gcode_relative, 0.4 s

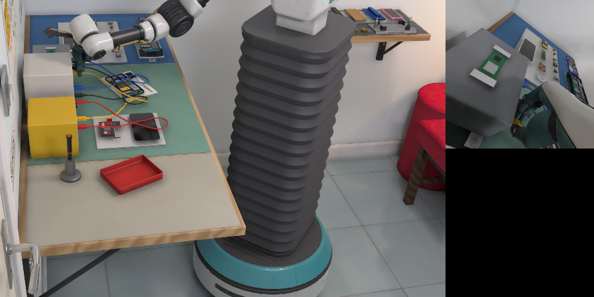R 388 -589 59, 3 -4 -100, -80 -60 0, 5, tips 14 37 124, 23 57 126, 5 56 125, -10 43 56, -22 42 51. Base. Camera 1813 637 1020, -75 -36 -56, -48 88 8

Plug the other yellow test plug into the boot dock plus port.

G91 G1 X-0.2 Y-0.3 Z-0.9 A0.0 B0.0 C0.0 S0.0
